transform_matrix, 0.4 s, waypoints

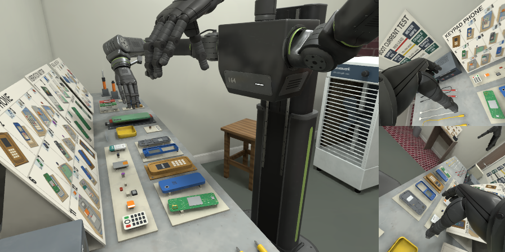R 420 -242 149, 0 0 -100, 17 99 0, 81, tips 13 -10 103, 18 89 104, 3 90 105, -11 90 102, -24 88 86. L 526 216 308, 0 0 -100, -100 0 0, 81, tips 13 10 103, 18 -89 104, 3 -90 105, -11 -90 102, -24 -88 86. Base. Camera 746 548 353, -54 -77 -34, -81 59 -3
right matrix: -0.986 0.166 -0.001 0.420 0.166 0.986 0.000 -0.242 0.001 0.000 -1.000 0.149; gripper: 0.081; thumb: 0.013 -0.010 0.103; index: 0.018 0.089 0.104; middle: 0.003 0.090 0.105; ring: -0.011 0.090 0.102; little: -0.024 0.088 0.086
left matrix: 0.000 -1.000 -0.002 0.526 -1.000 0.000 0.000 0.216 0.000 0.002 -1.000 0.308; gripper: 0.081; thumb: 0.013 0.010 0.103; index: 0.018 -0.089 0.104; middle: 0.003 -0.090 0.105; ring: -0.011 -0.090 0.102; little: -0.024 -0.088 0.086
base: 0.000 0.000 0.000

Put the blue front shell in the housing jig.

right matrix: -0.986 0.167 -0.001 0.420 0.167 0.986 0.002 -0.242 0.002 0.002 -1.000 0.148
left matrix: 0.000 -1.000 -0.002 0.526 -1.000 0.000 0.003 0.215 -0.003 0.002 -1.000 0.308
base: 0.000 0.051 -0.026
